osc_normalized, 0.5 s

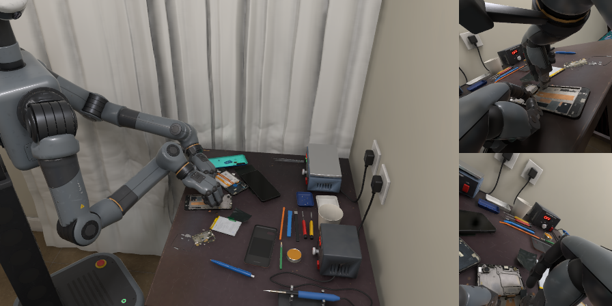R 454 -350 767, 18 -26 -95, 26 -92 30, 6, tips 17 23 124, 24 48 121, 6 44 75, -13 41 67. L 475 -232 732, -28 -29 -92, -24 94 -22, 0, tips 36 -78 95, 30 -110 121, 6 -40 65, -13 -37 59. Camera -87 -1131 1620, 50 66 -57, 79 -61 0

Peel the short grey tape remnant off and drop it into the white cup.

[0.038, -0.013, -0.025, 0.242, 0.244, 0.215, 0.88, 0.000, 0.000, 0.000, 0.000, 0.000, 0.000, 0.000, 0.000, 0.000, 0.000, 0.000, 0.000, 0.000, 0.000, 0.000, 0.000, 0.000, 0.000, 1.00, 0.000, 0.000, 0.000, 0.000, 0.000, 0.000, 0.000, 0.000, 0.000, 0.000, 0.000, 0.000]
